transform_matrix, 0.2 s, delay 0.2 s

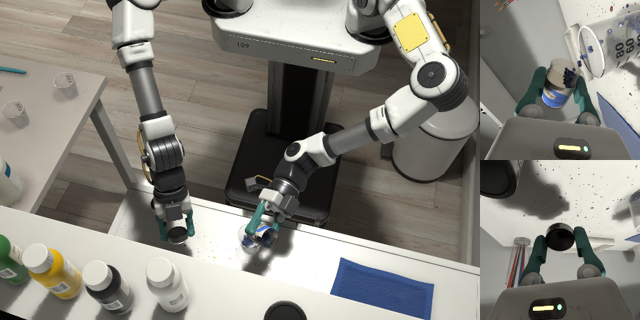R 621 -132 87, 46 17 -87, -48 87 -8, 40. L 589 43 107, 95 -25 -17, 1 60 -80, 39. Camera 951 138 1029, -49 -17 -86, -28 96 -3
right matrix: -0.746 -0.484 0.457 0.621 -0.460 0.871 0.172 -0.132 -0.481 -0.082 -0.873 0.087; gripper: 0.040
left matrix: -0.299 0.013 0.954 0.589 -0.760 0.601 -0.247 0.043 -0.577 -0.799 -0.170 0.107; gripper: 0.039

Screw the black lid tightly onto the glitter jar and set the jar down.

right matrix: -0.746 -0.484 0.457 0.621 -0.460 0.871 0.171 -0.132 -0.481 -0.083 -0.873 0.087; gripper: 0.031
left matrix: -0.346 -0.073 0.935 0.592 -0.862 0.418 -0.286 0.050 -0.371 -0.905 -0.208 0.107; gripper: 0.001
